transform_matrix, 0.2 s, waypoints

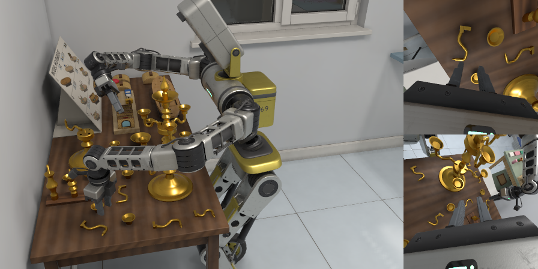R 446 -38 1069, -31 67 -68, 28 75 60, 28. L 538 258 865, 0 -12 -99, -60 -80 10, 33. Base. Camera 484 1371 1743, -21 -84 -50, -97 25 -1
right matrix: -0.908 0.280 -0.312 0.446 0.001 0.746 0.666 -0.038 0.419 0.605 -0.677 1.069; gripper: 0.028
left matrix: 0.803 -0.596 -0.001 0.538 -0.592 -0.797 -0.118 0.258 0.069 0.095 -0.993 0.865; gripper: 0.033
base: 0.000 0.000 0.000

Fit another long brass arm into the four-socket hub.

right matrix: -0.907 0.286 -0.310 0.446 0.009 0.747 0.665 -0.038 0.422 0.600 -0.680 1.069
left matrix: 0.822 -0.570 0.003 0.535 -0.570 -0.822 -0.014 0.271 0.011 0.010 -1.000 0.839
